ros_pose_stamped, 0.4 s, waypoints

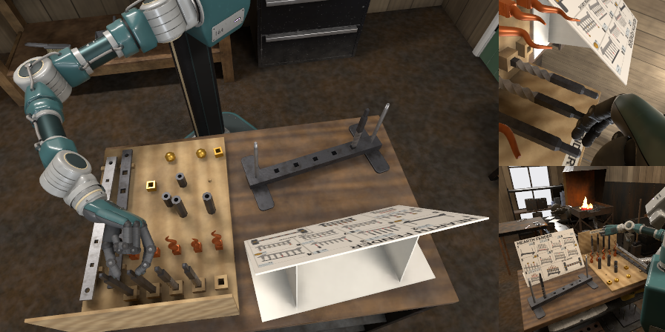R 503 -624 195, 74 -58 -35, 62 78 1, 29, tips 15 25 124, 24 69 126, 6 69 125, -10 40 66, -22 39 60. Base. Camera 799 -569 823, -39 36 -85, 72 70 -4
pose: {position: {x: 0.5029, y: -0.6245, z: 0.1955}, orientation: {x: 0.271, y: 0.775, z: -0.186, w: 0.540}}
gripper: {position: 0.0290}
thumb: {thumb_x: 0.0147, thumb_y: 0.0248, thumb_z: 0.1244}
index: {index_x: 0.0239, index_y: 0.0689, index_z: 0.1258}
middle: {middle_x: 0.0063, middle_y: 0.0687, middle_z: 0.1252}
ring: {ring_x: -0.0098, ring_y: 0.0401, ring_z: 0.0663}
little: {little_x: -0.0215, little_y: 0.0392, little_z: 0.0599}
base: {forward: 0.0000, left: 0.0000, turn_left: 0.000}

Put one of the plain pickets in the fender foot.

pose: {position: {x: 0.5034, y: -0.6249, z: 0.1496}, orientation: {x: 0.279, y: 0.773, z: -0.190, w: 0.538}}
thumb: {thumb_x: 0.0147, thumb_y: 0.0246, thumb_z: 0.1248}
middle: {middle_x: 0.0063, middle_y: 0.0689, middle_z: 0.1253}
ring: {ring_x: -0.0099, ring_y: 0.0402, ring_z: 0.0664}
little: {little_x: -0.0213, little_y: 0.0392, little_z: 0.0600}
